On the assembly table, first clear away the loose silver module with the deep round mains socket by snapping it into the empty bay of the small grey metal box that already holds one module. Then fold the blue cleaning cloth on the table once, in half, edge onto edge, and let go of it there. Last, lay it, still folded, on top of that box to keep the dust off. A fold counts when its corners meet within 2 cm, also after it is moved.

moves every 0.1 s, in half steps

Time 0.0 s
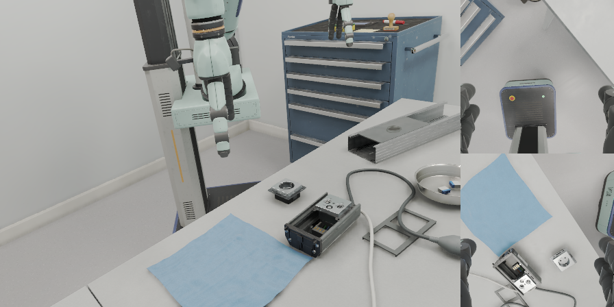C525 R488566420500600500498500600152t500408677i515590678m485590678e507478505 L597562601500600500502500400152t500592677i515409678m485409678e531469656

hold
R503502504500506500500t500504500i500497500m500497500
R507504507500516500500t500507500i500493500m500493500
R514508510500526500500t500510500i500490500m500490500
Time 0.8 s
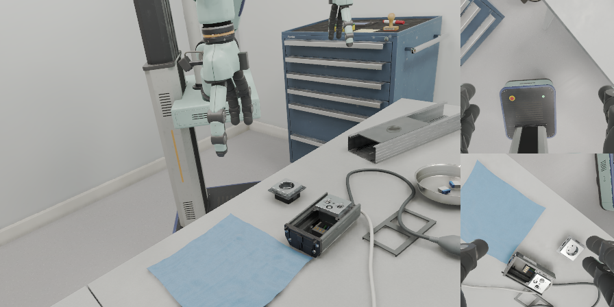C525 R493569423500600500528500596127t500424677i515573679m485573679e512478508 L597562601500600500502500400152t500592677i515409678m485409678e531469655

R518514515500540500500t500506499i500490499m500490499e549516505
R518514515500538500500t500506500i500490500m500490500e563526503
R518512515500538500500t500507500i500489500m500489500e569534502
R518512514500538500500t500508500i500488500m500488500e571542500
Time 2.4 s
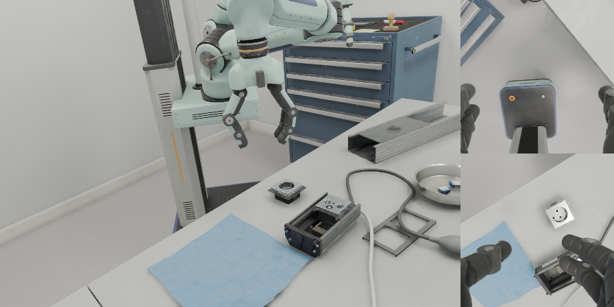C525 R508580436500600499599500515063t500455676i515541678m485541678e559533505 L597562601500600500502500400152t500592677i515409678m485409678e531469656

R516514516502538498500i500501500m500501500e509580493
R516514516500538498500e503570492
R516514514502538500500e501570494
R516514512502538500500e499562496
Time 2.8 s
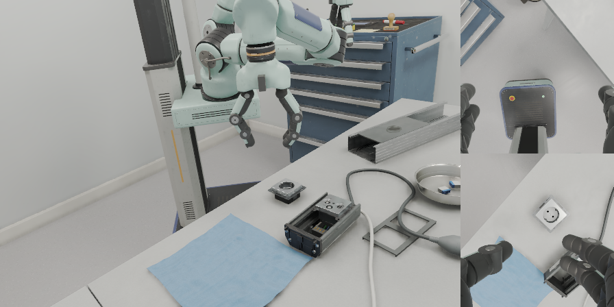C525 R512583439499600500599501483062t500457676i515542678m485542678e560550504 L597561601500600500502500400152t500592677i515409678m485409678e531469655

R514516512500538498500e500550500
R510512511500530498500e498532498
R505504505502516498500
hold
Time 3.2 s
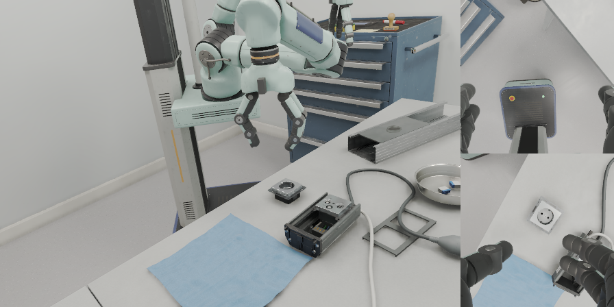C525 R514585440500600500594500466062t500457676i515542678m485542678e560557504 L597561601500600500502500400152t500592677i515409678m485409678e531469656

hold
hold
hold
R500502502500482500500
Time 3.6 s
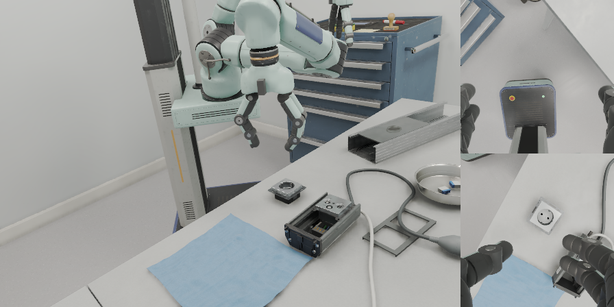C525 R514585440500600500594500467062t500457676i515542678m485542678e560557504 L597562601500600500502500400152t500592677i515409678m485409678e531469655

R503508504500464500500
R505512505500446500500
R507514505500436500500e512490514
R507516505500430500500e515480518
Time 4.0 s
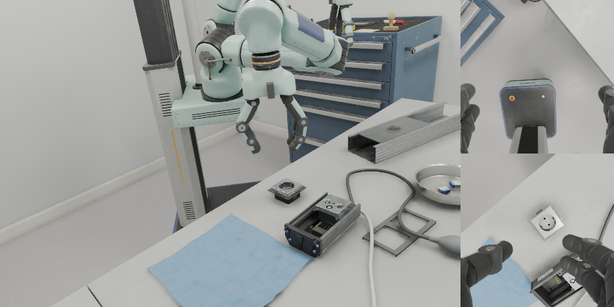C525 R515588441501600501600499507062t500457676i515542678m485542678e562556506 L597562601500600500502500400152t500592677i515409678m485409678e531469655

R507516505498430500500e517478522
R505514505498430500500e515484518
R505516507500430502500e515472522
R507514505500430502500e516458524
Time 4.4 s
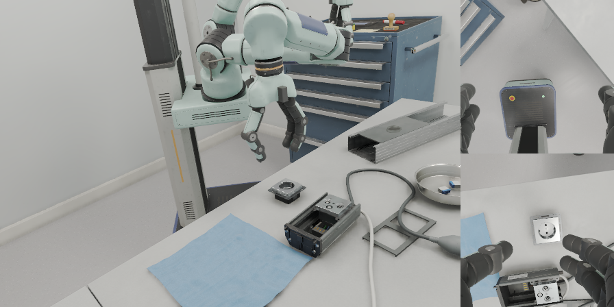C525 R516592443500600501583500556062t500457676i515542678m485542678e565551510 L597562600500600500502500400152t500592677i515409678m485409678e531470656

R507514505500430500500
R507514505498430500500
R507516505498430500500
R507516505500430502500
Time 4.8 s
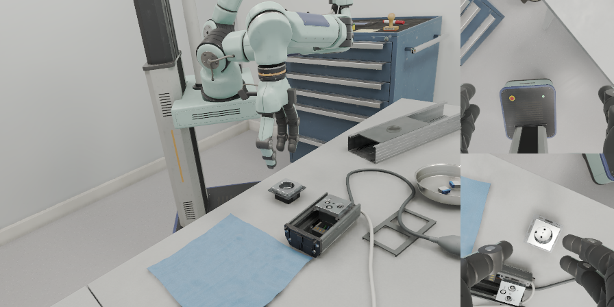C525 R517595443500600500545500589062t500457676i515542678m485542678e567544514 L597562601500600500502500400152t500592677i515409678m485409678e531469655

R505514505500430502500
R505516505500430500500
R507514505500430500500e504474514
R507514507498430500500e504478514
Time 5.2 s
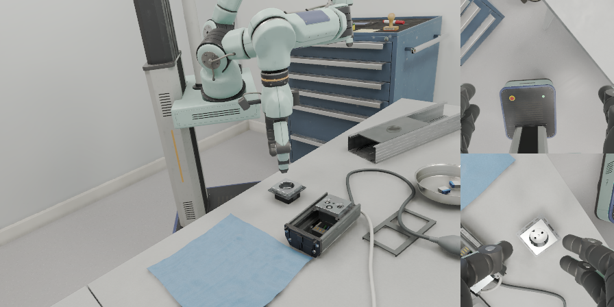C525 R518598444500600500501500600062t500457676i515542678m485542678e568537517 L597562601500600500502500400152t500592677i515409678m485409678e531469655

R507516505498430500500
R507516505500428500500
R505514505500430502500
R505512505500442500500
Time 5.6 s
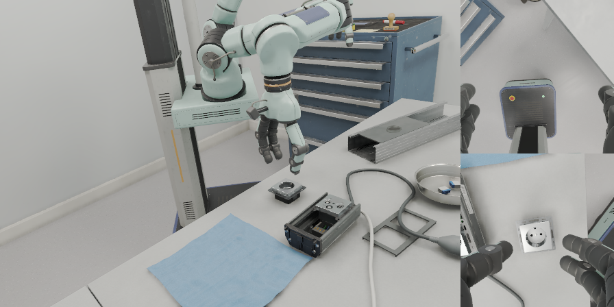C525 R520601445500600500447500585062t500457676i515542678m485542678e568531520 L597562600500600500502500400152t500592677i515409678m485409678e531469655

R505510503500456500500
R502504502500474500500
hold
hold
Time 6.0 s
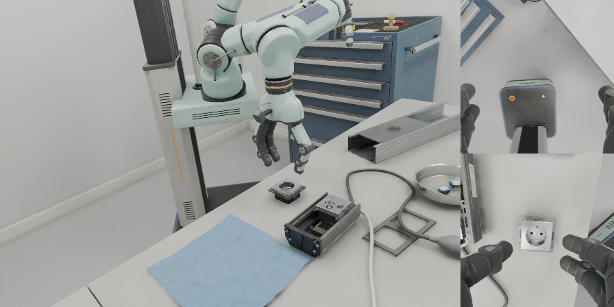C525 R520602446500600500434500575062t500457676i515542678m485542678e568527521 L597562601500600500502500400152t500592677i515409678m485409678e531469655

hold
R498514500e506520501
R498530500
R498544498
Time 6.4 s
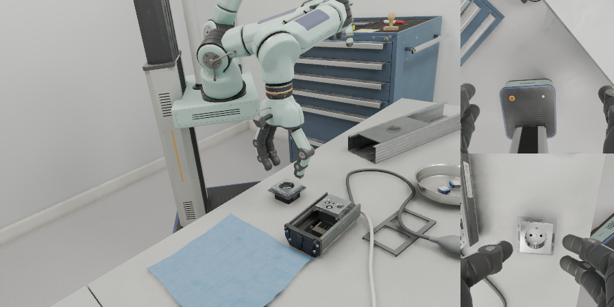C525 R520606446500600500434500575062t500457676i515542678m485542678e568531520 L597562601500600500502500400152t500592677i515409678m485409678e531470656

R498548498
R498544500
R500538500
R500528500
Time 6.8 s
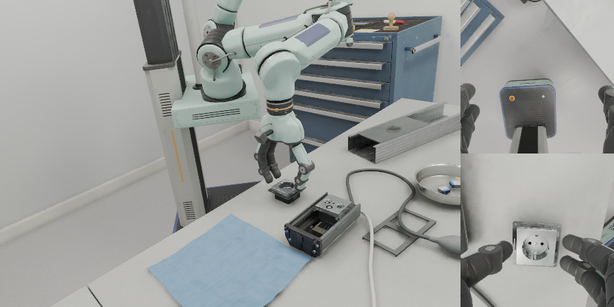C525 R520615446500600500434500575062t500457676i515542678m485542678e569537519 L597562601500600500502500400152t500592677i515409678m485409678e531469656

R498522500
hold
hold
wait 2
Rt500501500i500498500m500498500
